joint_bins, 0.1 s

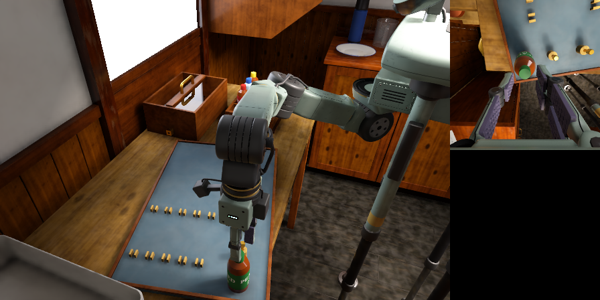R joints -51 114 -90 57 -69 103 97, 315 613 151, 0 0 -100, 24 -97 0, 36. Torso joints 584. Base. Camera 120 952 665, 45 -67 -59, -83 -55 -1

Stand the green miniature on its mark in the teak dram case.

129 127 128 129 128 127 128 76 128 128 128 128
